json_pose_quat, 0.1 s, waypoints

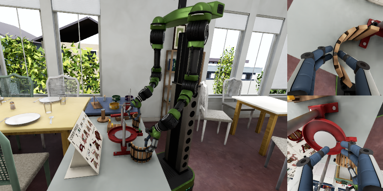R 405 -27 900, 33 25 -91, -90 36 -23, 28, tips 0 -23 145, 12 22 147, -12 22 147. L 454 273 818, 47 3 -88, -3 -100 -5, 12, tips 0 15 145, 12 -14 147, -12 -14 147. Base. Camera 900 920 1386, -51 -82 -27, -86 51 5
{"right": {"position": [0.405, -0.027, 0.900], "rotation": [0.210, -0.564, 0.798, 0.005], "gripper": 0.028, "thumb": [0.000, -0.023, 0.145], "index": [0.012, 0.022, 0.147], "middle": [-0.012, 0.022, 0.147]}, "left": {"position": [0.454, 0.273, 0.818], "rotation": [0.019, -0.969, 0.020, -0.244], "gripper": 0.012, "thumb": [0.000, 0.015, 0.145], "index": [0.012, -0.014, 0.147], "middle": [-0.012, -0.014, 0.147]}, "base": [0.000, 0.000, 0.000]}

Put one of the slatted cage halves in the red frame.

{"left": {"position": [0.454, 0.273, 0.819], "rotation": [0.021, -0.970, 0.016, -0.241], "gripper": 0.007, "thumb": [0.000, 0.011, 0.145], "index": [0.012, -0.011, 0.147], "middle": [-0.012, -0.011, 0.147]}}
